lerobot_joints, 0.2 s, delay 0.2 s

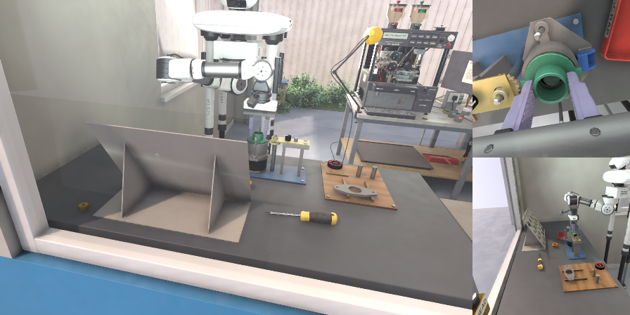R joints 36 102 -78 121 -74 94 -93, 595 180 150, 1 0 -100, 1 -100 0, 39. Torso joints 625. Base. Camera 1575 303 517, -89 -18 -43, -22 97 4
{"j1.pos": 35.8, "j2.pos": 102.1, "j3.pos": -77.7, "j4.pos": 121.4, "j5.pos": -73.6, "j6.pos": 93.9, "j7.pos": -93.0, "grip.pos": 36, "t1.pos": 624.9, "forward.pos": 0.0, "left.pos": 0.0, "turn_left.pos": 0.0}

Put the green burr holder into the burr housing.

{"j1.pos": 35.9, "j2.pos": 101.8, "j3.pos": -78.1, "j4.pos": 121.7, "j5.pos": -73.6, "j6.pos": 93.6, "j7.pos": -92.8, "grip.pos": 20, "t1.pos": 624.7, "forward.pos": 0.0, "left.pos": 0.0, "turn_left.pos": 0.0}
